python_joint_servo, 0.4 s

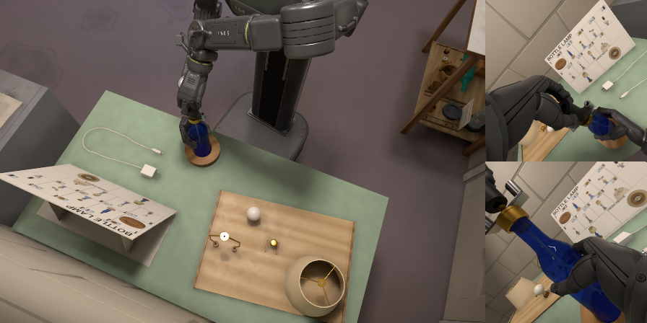R joints -12 11 -22 100 109 -17 -16, 435 -2 133, 24 97 -3, 97 -24 0, 47, tips 13 7 105, 18 67 106, 4 67 106, -10 68 103, -23 76 91. L joints 125 7 -121 120 74 -69 124, 432 -21 307, 1 0 -100, -99 -14 -1, 22, tips 12 -20 104, 20 -53 105, 5 -57 105, -9 -36 47, -18 -35 43. Torso joints 784. Base. Camera 789 371 1126, -33 -20 -92, -56 83 2
right.servo_j([-0.215, 0.198, -0.377, 1.754, 1.902, -0.290, -0.271])
right.gripper.move(0.047)
right.move_thumb(0.013, 0.007, 0.105)
right.move_index(0.018, 0.067, 0.106)
right.move_middle(0.004, 0.067, 0.106)
right.move_ring(-0.010, 0.068, 0.103)
right.move_little(-0.023, 0.076, 0.091)
left.servo_j([2.182, 0.116, -2.104, 2.097, 1.286, -1.206, 2.162])
left.gripper.move(0.022)
left.move_thumb(0.012, -0.020, 0.104)
left.move_index(0.020, -0.053, 0.105)
left.move_middle(0.005, -0.057, 0.105)
left.move_ring(-0.009, -0.036, 0.047)
left.move_little(-0.018, -0.035, 0.043)
torso.move(0.784)
base.move(0.000, 0.000, 0.000)

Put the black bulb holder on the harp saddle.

right.servo_j([-0.215, 0.198, -0.375, 1.753, 1.904, -0.293, -0.272])
right.gripper.move(0.032)
right.move_thumb(0.012, 0.036, 0.101)
right.move_index(0.018, 0.051, 0.103)
right.move_middle(0.003, 0.056, 0.103)
right.move_ring(-0.010, 0.061, 0.102)
right.move_little(-0.023, 0.075, 0.091)
left.servo_j([2.161, 0.102, -2.118, 2.096, 1.256, -1.207, 2.188])
left.gripper.move(0.007)
left.move_thumb(0.013, -0.035, 0.100)
left.move_index(0.018, -0.045, 0.102)
left.move_middle(0.005, -0.049, 0.102)
